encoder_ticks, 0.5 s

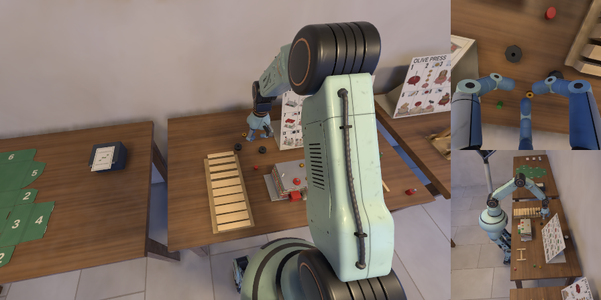R joints 3 43 95 0 38 -74, 533 -29 85, 0 -1 -100, 31 95 -1, 28, tips 0 -27 133, 17 10 130, -17 10 130. Torso joints 314. Base. Head -10 56. Camera 39 198 754, 55 -10 -83, -17 -98 0
2080,2534,3125,2042,2476,1204,28,0,-27,133,17,10,130,-17,10,130,314,0,0,2048,1934,2686

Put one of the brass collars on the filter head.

2053,2641,2953,2045,2536,1165,35,0,-25,132,22,13,133,-22,13,133,314,0,0,2048,1934,2686
